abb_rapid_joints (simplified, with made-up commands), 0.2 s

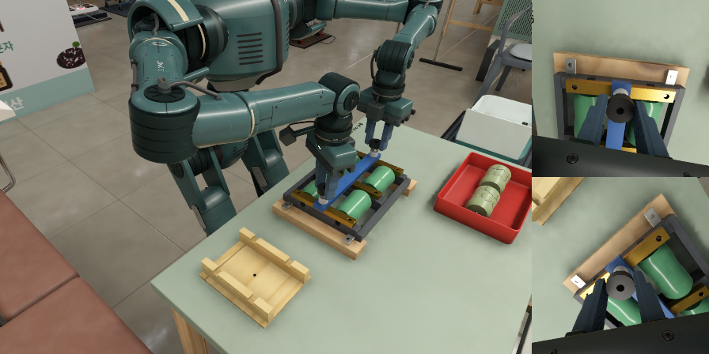R joints 91 39 -98 117 -93 83 -164, 385 -122 113, 0 0 -100, -89 46 0, 31. L joints 87 36 -94 116 -95 86 164, 383 103 114, 0 0 -100, 99 -11 0, 30. Torso joints 404. Base. Camera 672 -632 600, -52 59 -62, 75 66 -1
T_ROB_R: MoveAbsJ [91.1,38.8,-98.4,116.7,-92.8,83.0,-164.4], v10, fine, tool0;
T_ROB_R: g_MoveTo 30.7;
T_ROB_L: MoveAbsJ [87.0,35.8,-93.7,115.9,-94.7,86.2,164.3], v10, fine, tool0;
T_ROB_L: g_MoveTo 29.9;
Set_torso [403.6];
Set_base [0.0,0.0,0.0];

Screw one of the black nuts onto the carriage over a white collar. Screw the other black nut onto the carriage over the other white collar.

T_ROB_R: MoveAbsJ [90.5,38.8,-98.7,116.7,-93.5,82.5,-164.3], v30, fine, tool0;
T_ROB_R: g_MoveTo 24.6;
T_ROB_L: MoveAbsJ [86.4,35.7,-94.1,115.8,-95.4,85.8,164.3], v30, fine, tool0;
T_ROB_L: g_MoveTo 24.6;
Set_base [-0.1,0.0,0.0];
